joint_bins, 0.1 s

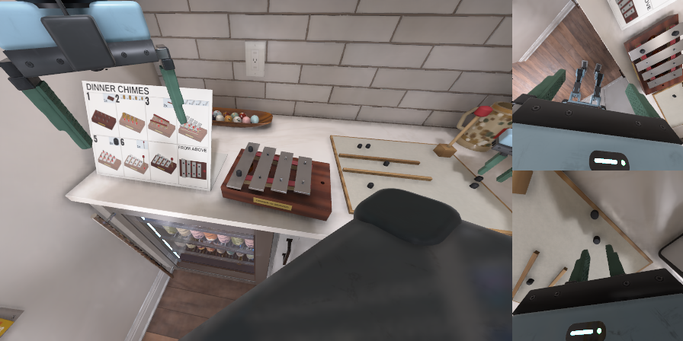R joints 112 115 -85 65 -91 94 -154, 112 -819 77, 1 1 -100, -97 -24 -1, 30. L joints 147 9 -88 80 122 -102 75, 433 -6 318, 0 0 -100, 0 -100 0, 110. Torso joints 439. Base. Camera 166 -42 439, 61 -36 -71, -51 -86 0

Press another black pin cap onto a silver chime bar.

128 128 128 127 128 128 127 69 128 128 128 128 128 128 128 255 128 128 128 128
